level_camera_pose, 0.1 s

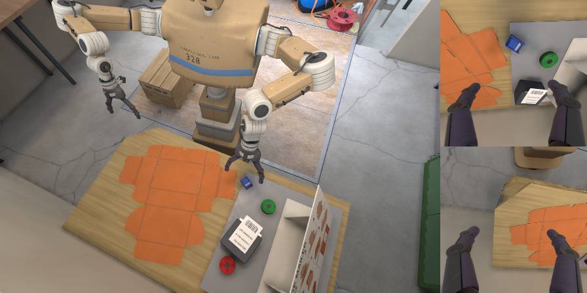R -457 788 558, 0 97 -24, 96 -7 -28, 122, tips 0 -70 146, 0 69 147. L 57 806 275, -10 92 -37, 92 -6 -39, 122, tips 0 70 146, 0 -69 147. Base. Camera 1833, -4 90 44, 100 4 0
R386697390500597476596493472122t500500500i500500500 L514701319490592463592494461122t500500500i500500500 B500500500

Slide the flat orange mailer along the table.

R385702377496595468596494472104t500510500i500489500 L508709314492591460595495470103t500490500i500511500
